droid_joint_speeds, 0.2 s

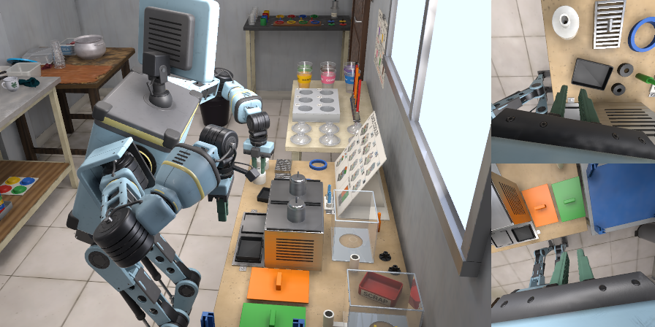R joints 134 73 -81 129 115 -108 62, 333 -321 383, 0 0 -100, 0 -100 0, 17. L joints 102 75 -96 131 76 -79 134, 351 326 133, -1 0 -100, 97 -24 -1, 22. Torso joints 438. Base. Camera 545 -1314 1109, -13 86 -50, 99 13 -3

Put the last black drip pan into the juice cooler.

[0.00, 0.00, 0.00, 0.00, 0.00, 0.00, 0.00, 0.85, -0.19, -0.06, -0.07, -0.09, -0.20, 0.17, 0.02, 0.80, 0.000, 0.000, 0.000, 0.00]
